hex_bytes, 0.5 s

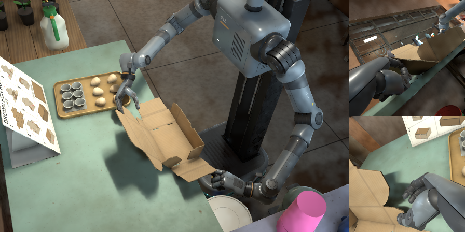R -128 1224 1060, 56 43 -71, -82 40 -41, 34, tips 17 22 123, 26 72 124, 6 72 125, -15 72 121. L 203 1300 755, -75 63 18, 61 77 -15, 0, tips 36 -77 95, 30 -110 120, 6 -40 65, -13 -38 60. Base. Camera 2080, 3 76 64, 100 -4 0

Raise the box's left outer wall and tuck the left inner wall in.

8F0800BFB7FD827829A4A800800800800800800800800800800800800800800800800800800FFF800800800800800800800800800800800800800800800
